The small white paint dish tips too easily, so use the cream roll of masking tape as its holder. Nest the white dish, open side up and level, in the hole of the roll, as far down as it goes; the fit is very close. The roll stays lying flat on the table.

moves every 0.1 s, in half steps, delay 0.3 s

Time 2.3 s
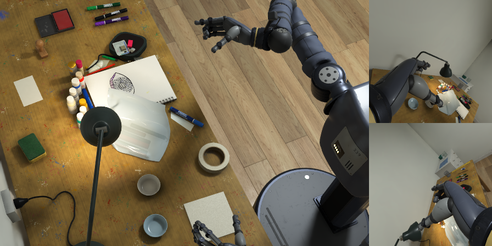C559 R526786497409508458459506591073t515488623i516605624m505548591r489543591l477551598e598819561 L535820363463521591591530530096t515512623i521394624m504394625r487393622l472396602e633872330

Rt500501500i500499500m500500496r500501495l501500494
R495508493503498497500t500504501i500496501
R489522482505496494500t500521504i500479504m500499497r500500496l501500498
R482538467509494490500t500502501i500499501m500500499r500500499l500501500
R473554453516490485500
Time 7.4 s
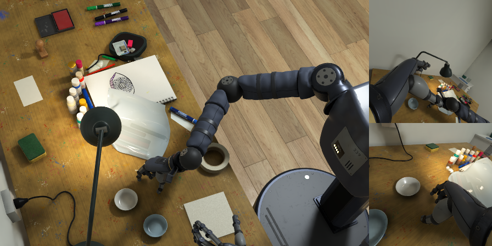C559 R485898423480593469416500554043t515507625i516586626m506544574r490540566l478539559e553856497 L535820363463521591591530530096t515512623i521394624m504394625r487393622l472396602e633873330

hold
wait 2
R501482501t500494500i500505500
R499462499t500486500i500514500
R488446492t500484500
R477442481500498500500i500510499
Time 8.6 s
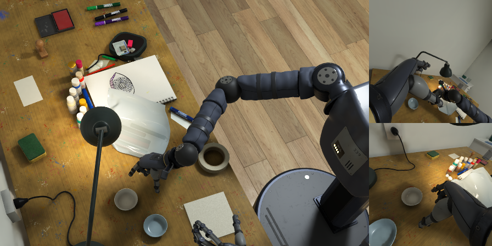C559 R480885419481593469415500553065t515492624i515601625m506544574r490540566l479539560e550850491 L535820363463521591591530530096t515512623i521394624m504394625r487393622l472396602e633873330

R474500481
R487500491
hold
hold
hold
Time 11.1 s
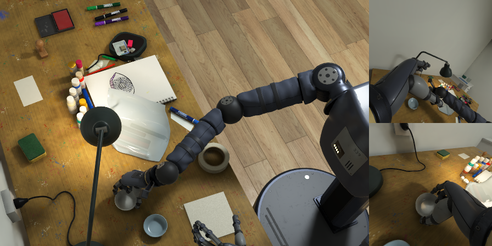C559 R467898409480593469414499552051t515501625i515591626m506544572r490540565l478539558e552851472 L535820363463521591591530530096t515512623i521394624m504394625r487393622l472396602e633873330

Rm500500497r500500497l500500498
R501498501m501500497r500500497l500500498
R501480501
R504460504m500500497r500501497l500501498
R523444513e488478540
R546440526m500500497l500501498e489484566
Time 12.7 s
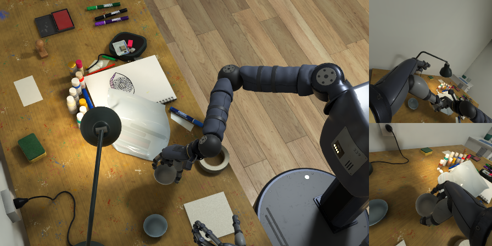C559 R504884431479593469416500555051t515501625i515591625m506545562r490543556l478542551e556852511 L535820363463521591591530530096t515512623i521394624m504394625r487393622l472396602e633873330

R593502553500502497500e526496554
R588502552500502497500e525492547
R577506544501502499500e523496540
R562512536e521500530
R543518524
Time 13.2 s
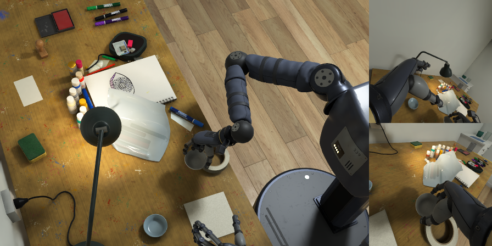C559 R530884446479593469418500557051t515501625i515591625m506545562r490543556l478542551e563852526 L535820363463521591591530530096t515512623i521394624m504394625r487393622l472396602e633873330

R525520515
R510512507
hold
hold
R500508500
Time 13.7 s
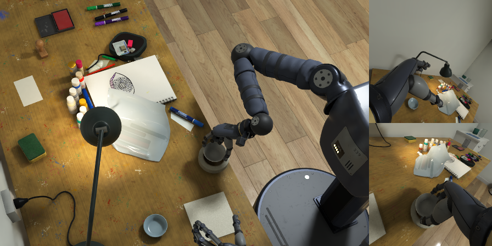C559 R543888453479593470418500557051t515501625i515591625m506545562r490543556l478542551e567853532 L535820363463521591591530530096t515512623i521394624m504394625r487393622l472396602e633873330

R500518500
R500522500
R500520500
R499516499
R499514499
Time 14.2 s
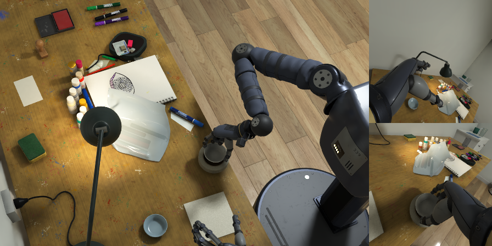C559 R543891453479593470418500557051t515501625i515591625m506545562r490543556l478542551e568854532 L535820363463521591591530530096t515512623i521394624m504394625r487393622l472396602e633872330

R500512500
R500508500t501509501i500492501
Rt500503500i500497500
Rt500499500i500501500
Rt500498500i500502500
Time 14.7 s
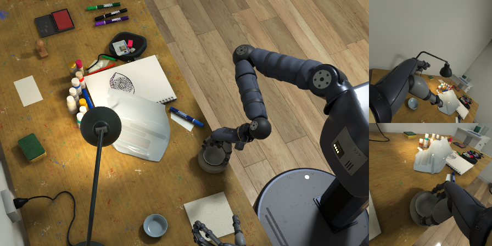C559 R542895453479593470418500557051t515501625i515591625m506545562r490543556l478542551e569855532 L535820363463521591591530530096t515512623i521394624m504394625r487393622l472396602e633872330

Rt500497500i500503500
Rt500496500i500504500
Rt500496500i500505500m500499505r500498504l501498504
Rt500498500m500499506r500499504l500499503
R500498500m500500506r500498507l501498506
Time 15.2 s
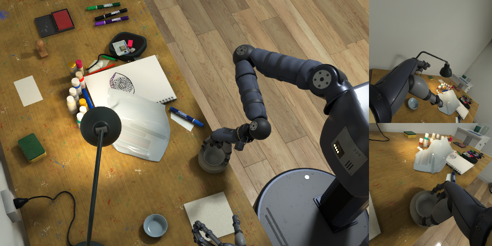C559 R542895453479593470418500557056t515498625i515594625m506545562r490543556l478542551e569855532 L535820363463521591591530530096t515512623i521394624m504394625r487393622l472396602e633873330

R501490501m500500506r500500504l500500503
R503482503m500500506r500500504l500500503
R501486501r500500502l500500502
Rr500500502
hold
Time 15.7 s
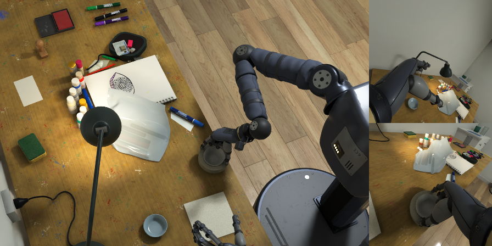C559 R543894453479593470418500557061t515495625i515598625m506544569r490541562l478540556e569855532 L535820363463521591591530530096t515512623i521394624m504394625r487393622l472396602e633873330

Rt500504500i500496500r500499502l501499501
Rt500511500i500488500
Rt500511500i500488500l501500501
Rt500501500i500499500
Rt500507500i500494500m500500499r500500498l500501499
Rt500499500i500499500m500500501r501500500l501500500
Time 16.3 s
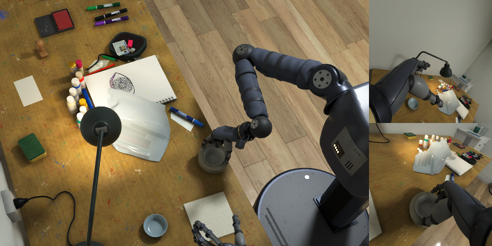C559 R543893453479593470418500557049t515502625i515590626m506544574r490540566l479539559e568855532 L535820363463521591591530530096t515512623i521394624m504394625r487393622l472396602e633873330

Rt500505500i500494500m500499500r500500499l500500499
Rt500501500i500501500m500500501r500500501l500500501
Ri500497500
Rt500506500i500493500m500500498r500500499l500500499
Rt499500500i500499500m500499500r500500501l501500500
Ri500503500m500500501
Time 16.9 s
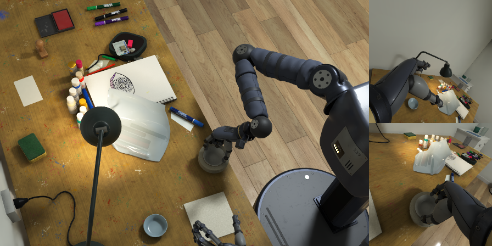C559 R543893453479593470418500557041t515508625i515584626m506543574r490540565l479539559e568855532 L535820363463521591591530530096t515512623i521394624m504394625r487393622l472396602e633873330

Rm500500501r500500501l500500501
hold
Ri500501500
hold
R501502501
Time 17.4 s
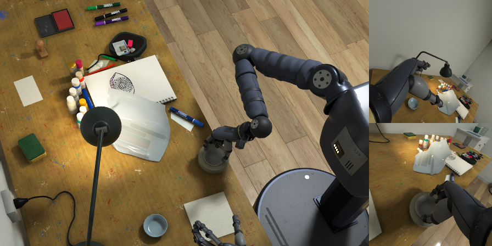C559 R543893453479593470418500557041t515508625i515585626m506543574r490540566l478539560e568855532 L535820363463521591591530530096t515512623i521394624m504394625r487393622l472396602e633873330

R501504501
R500506500
R500506500
R500506500
R500506500
R500504500
R500504500r500500499
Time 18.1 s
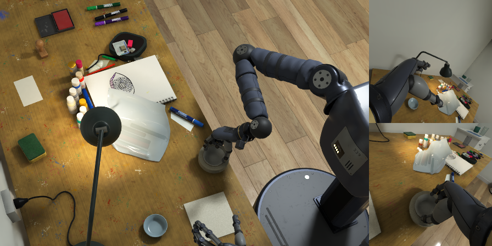C559 R543894453479593470418500557041t515508625i515585626m506543574r490540566l478539560e569855533 L535820363463521591591530530096t515512623i521394624m504394625r487393622l472396602e633873330

Rm500500499l500500499
Rr500500498
Rm500500498
hold
R500500500l501500499
R500490500t500498500i500502500m500500501l501500500
R500474500t500493500i500507500r500500501
R497452497499500501500t500491500i500510500m500500502r500500502l500500501e487480496
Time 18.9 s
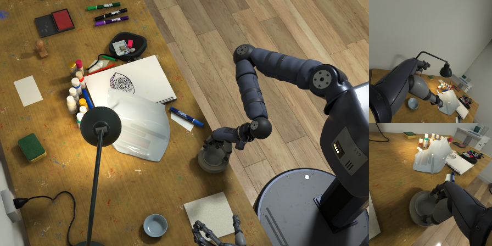C559 R543895453479593470418500557042t515508625i515585626m506543572r490540564l478539559e569855533 L535820363463521591591530530096t515512623i521394624m504394625r487393622l472396602e633873330

R491436498496500502500t500495500i500505500e486470495
R481428494494500503500t500490499i500509499
R471430490494500503500t500488498i500512498
R470440489497500503500
R473450488497500503500
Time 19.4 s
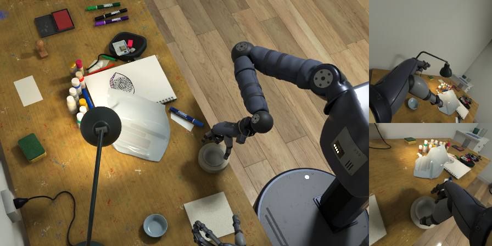C559 R541881452477592468418500557055t515499625i515595626m506543574r490540566l479539559e566850532 L535820363463521591591530530096t515512623i521394624m504394625r487393622l472396602e633872330

R478462491497500503500
R486472495497500503500
R491486498
hold
R500500500
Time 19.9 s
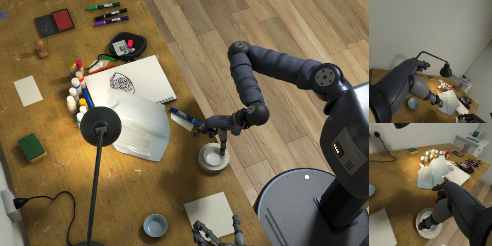C559 R534868450475590465418500557071t515488623i515606624m506543574r490540566l479539559e563847529 L535820363463521591591530530096t515512623i521394624m504394625r487393622l472396602e633872330

hold
hold
hold
hold
hold
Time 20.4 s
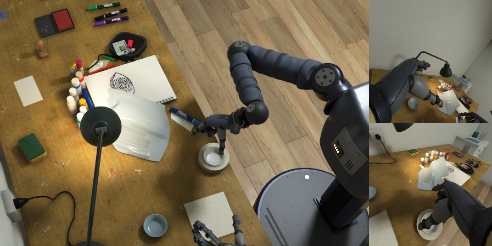C559 R533868450475590465418500558071t515488623i515606624m506543574r490540566l479539559e562846529 L535820363463521591591530530096t515512623i521394624m504394625r487393622l472396602e633872330

hold
hold
hold
hold
hold
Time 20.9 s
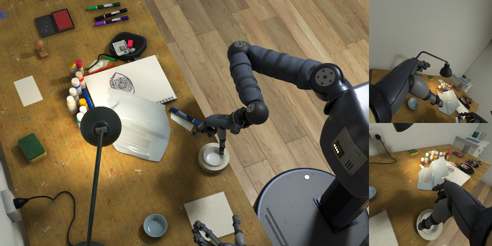C559 R533868450475590465418500558071t515488623i515606624m506543574r490540566l479539559e562846529 L535820363463521591591530530096t515512623i521394624m504394625r487393622l472396602e633872330

done
